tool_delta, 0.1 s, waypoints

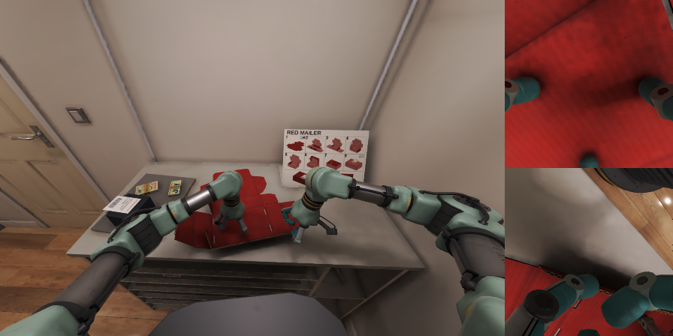R 146 545 329, -21 98 -5, -95 -21 -21, 9, tips 0 0 147, 16 10 109, -16 9 109. L -75 616 406, 0 100 0, -98 0 -22, 88, tips 0 53 147, 45 -26 146, -45 -26 146. Base. Camera 634, 0 61 79, 100 0 0

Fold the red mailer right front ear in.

R476487531500500499499t500500500i500500501m500500500 L500500512500500500501t500500500i500500501m499500500 B500499500
